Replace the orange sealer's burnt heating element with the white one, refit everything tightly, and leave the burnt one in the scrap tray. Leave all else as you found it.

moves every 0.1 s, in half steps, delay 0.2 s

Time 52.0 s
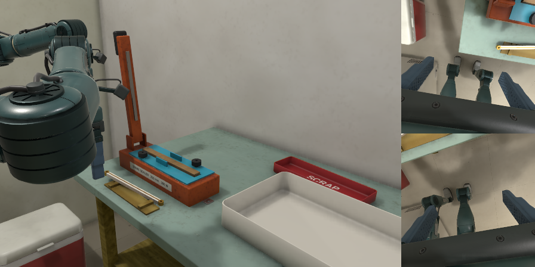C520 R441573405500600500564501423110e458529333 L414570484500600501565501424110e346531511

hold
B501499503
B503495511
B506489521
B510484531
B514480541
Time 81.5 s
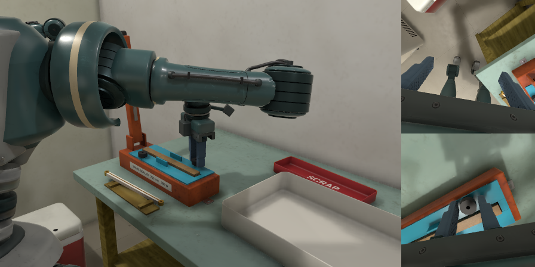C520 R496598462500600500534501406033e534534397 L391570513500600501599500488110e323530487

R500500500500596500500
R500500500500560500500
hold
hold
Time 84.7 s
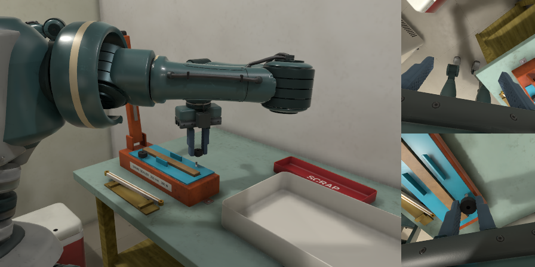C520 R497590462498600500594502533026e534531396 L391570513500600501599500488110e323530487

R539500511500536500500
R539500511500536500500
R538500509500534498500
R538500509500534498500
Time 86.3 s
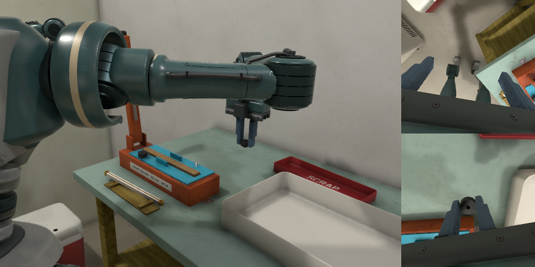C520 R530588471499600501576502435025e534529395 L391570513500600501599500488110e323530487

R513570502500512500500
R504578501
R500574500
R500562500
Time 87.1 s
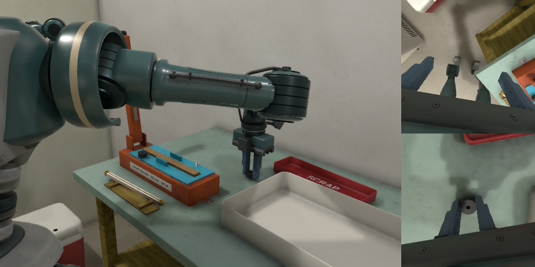C520 R534613472500600501566501425025e534536399 L391570513500600501599500488110e323530487

hold
hold
R500504500500500502513
hold
R500504500500500500500
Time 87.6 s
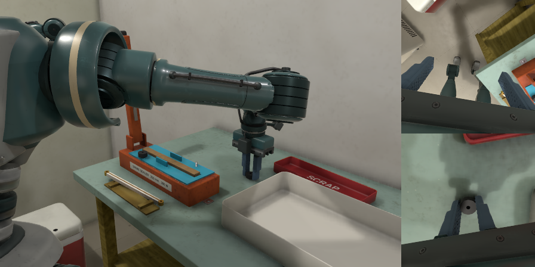C520 R534613472500600501566501425025e534537399 L391570513500600501599500488110e323530487

hold
hold
R500498500
hold
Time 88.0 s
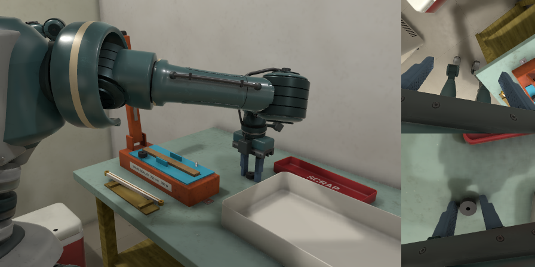C520 R534614472499600501566501425038e534537399 L391570513500600501599501488110e323530487

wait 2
R500482500
R500460500
R500436500
R498418500500502500500
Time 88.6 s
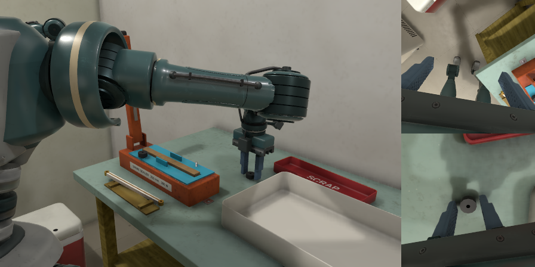C520 R534611472499600501566501425038e534536399 L391570513500600501599501488110e323530487

R486410501500508500500
R470416502500514500503
R448444504500524500500
R431474503498532500500
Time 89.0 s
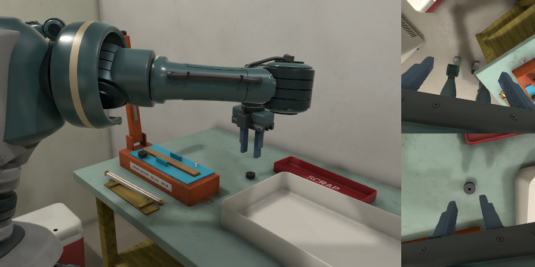C520 R532593472499600501563502422038e534532396 L391570513500600501599501488110e323530487

R425492504498534500500
R423498505500534500500
R425500504500536500500
R423502505500536502500
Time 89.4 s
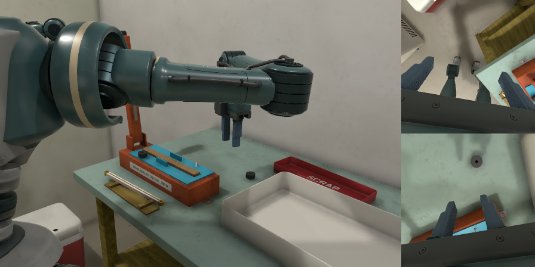C520 R517587473500600501543501410041e534533398 L391570513500600501599501488110e323530487

R423502505500534502500e496516533
R423500505500536500500e495520538
R425500504500536500500e492530540
R423502505500536502500
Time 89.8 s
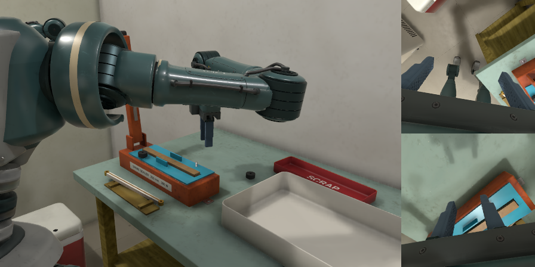C520 R500587474500600501518501402041e534537405 L391570513499600501599501488110e323530487

R423500503500536502500
R425500503500536500500
R425500504500536500500
R425500504500536502500
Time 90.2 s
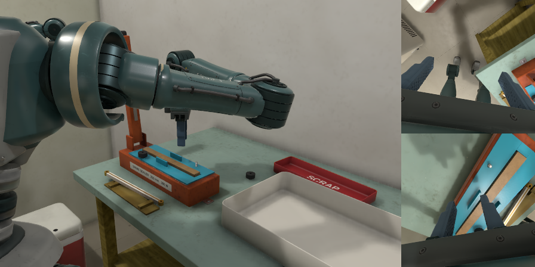C520 R483587474500600501490500400041e531544415 L391570513500600501599501488110e323530487

R425500504500534502500e473516558
R427500504500534500500e475498560
R436500505500532500500e476492556
R449500502500524502500e478500541
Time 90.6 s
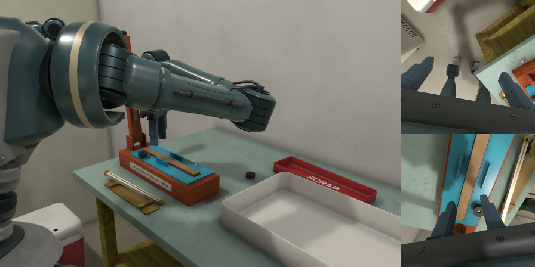C520 R467588475500600501465500406041e525550428 L391570513499600501599501488110e323530487

R472500501500514502500
hold
hold
hold
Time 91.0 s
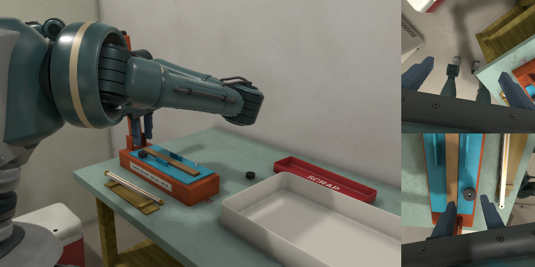C520 R458588476500600501451500413041e520550437 L391570513500600501599501488110e323530487

R500516498
R497532496498500500500
R497534496
R500530498
R500526500
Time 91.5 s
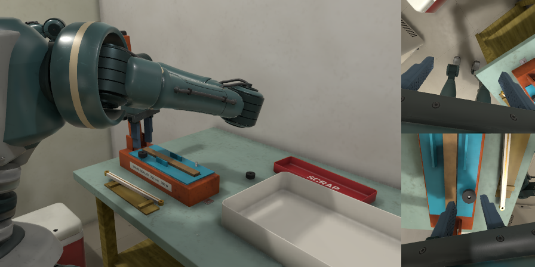C520 R457591475500600500451500413041e520551436 L391570513500600501599500488110e323530487

R500520500
R500512498
hold
hold
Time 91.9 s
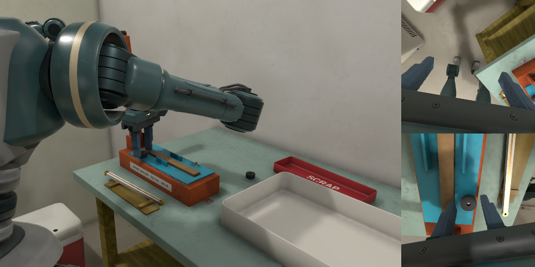C520 R457597475500600500451500413041e520554435 L391570513500600501599500488110e323530487

R500500500500500500470
hold
hold
hold
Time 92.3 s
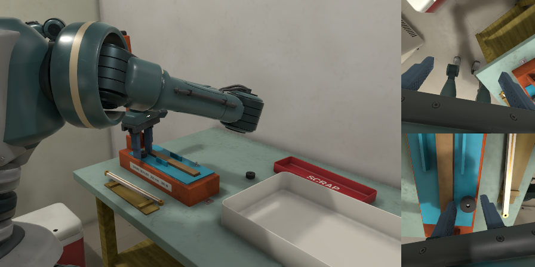C520 R457597475500600500451500413041e520554435 L391570513500600501599500488110e323530487

hold
hold
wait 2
R498500500500458500500
R498500500500418500500
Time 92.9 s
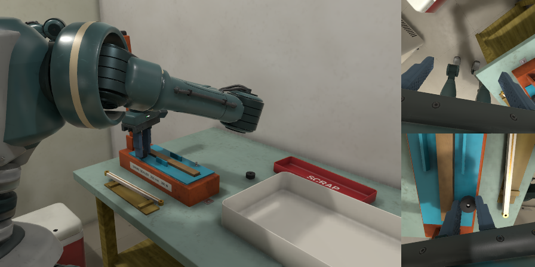C520 R457597475500600500451500413024e520554435 L391570513500600501599500488110e323530487

R498500500500404500500
R498500500500404500500
R498500500500404500500
R498500498500404500500
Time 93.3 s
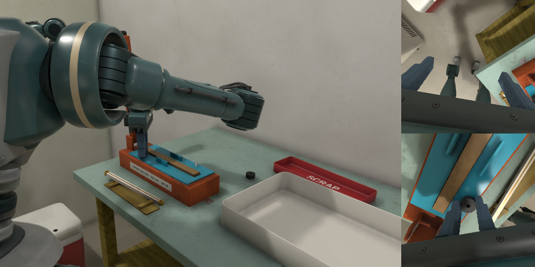C520 R457597475500600500497500400024e520552435 L391570513500600501599501488110e323530487

R498500498500404500500
R500500498500402502500
R500500498500404502500
R500500498500404500500
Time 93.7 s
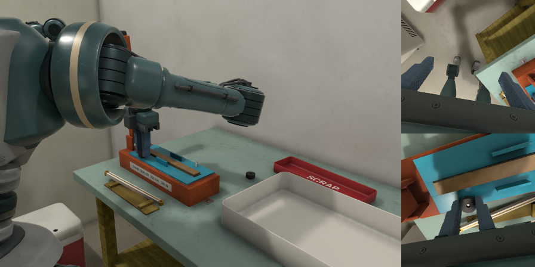C520 R457597475500600500564500424024e521550436 L391570513500600501599501488110e323530487

R500500498500404500500
R500500498500404502500
R499500496500404502500
R501500496500406502500
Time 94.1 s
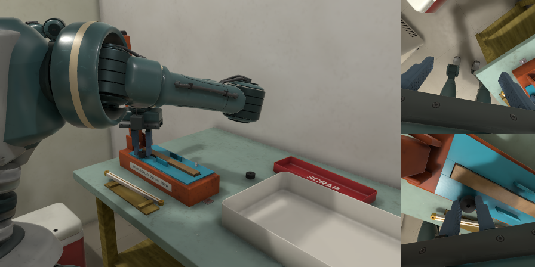C520 R457597476500600499600500495024e521549436 L391570513500600501599500488110e323530487

R501500496500412502500
R502500498500424502500
R502500498500448500500
R502500498498468500510
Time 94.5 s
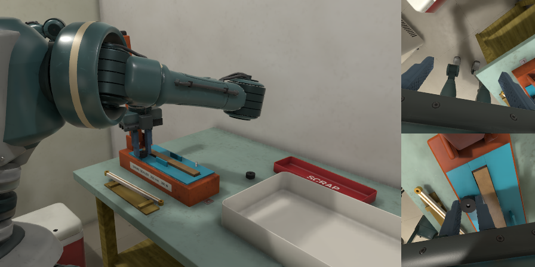C520 R457597476500600500581500559024e521547436 L391570513500600501599500488110e323530487

R502500498498484500508
hold
hold
R500500500500508500500
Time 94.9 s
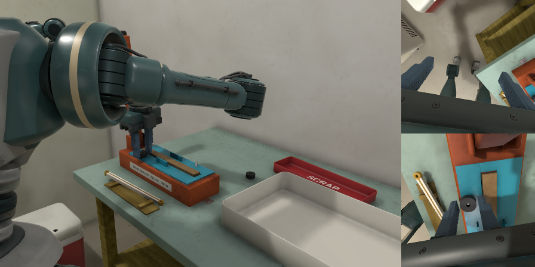C520 R457597475499600499567501575032e522547436 L391570513500600501599501488110e323530487

R500500500500542500500
R500500500500576500500
R500500500500592500500
R500500500500594500500
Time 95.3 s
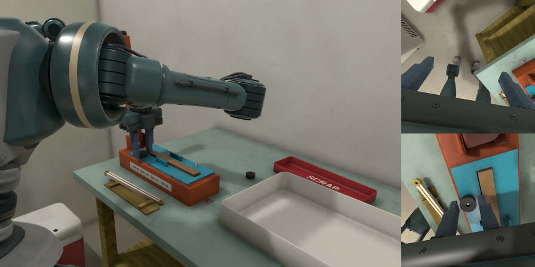C520 R457597475499600499581501558032e522547436 L391570513500600501599500488110e323530487

R500500500500594500500e498502500
R500500500500594500500
R500500500500594500500
R500500500500594500500
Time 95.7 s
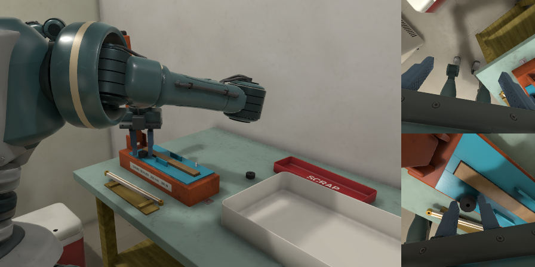C520 R457597475499600500600501490032e521548436 L391570513500600501599500488110e323530487

R500500500500596500500
R500500500500598500500
R500500500500596500500
R500500500500594500500
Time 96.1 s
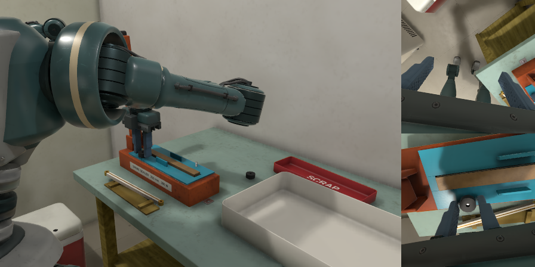C520 R457597475500600500575500434032e521550435 L391570513500600501599500488110e323530487

R500500500500594500500
R500502500498596500500
R500500500500596500500
R500500500500590500500
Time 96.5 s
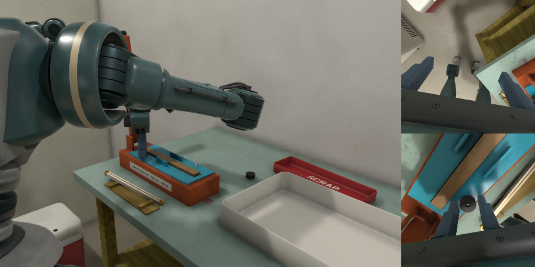C520 R457597475500600500503500400032e520552435 L391570513500600501599500488110e323530487

R500500500500554500500e500498500
R500500500500518500500
hold
R500500500500500500479
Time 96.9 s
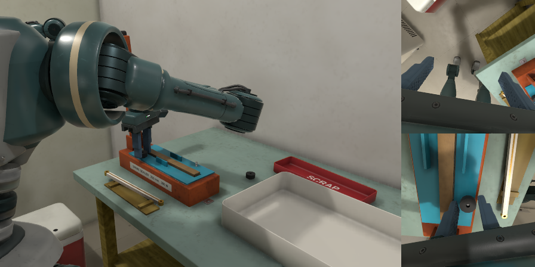C520 R457597475500600500453500412032e520554435 L391570513500600501599500488110e323530487

hold
hold
hold
R500500500500494500500
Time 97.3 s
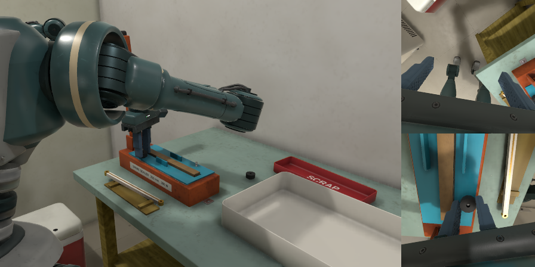C520 R457597475500600500452500412025e520553435 L391570513500600501599501488110e323530487

R500500500500460500500
R500500500500422500500
R500500500500408500500
R500500500500404500500
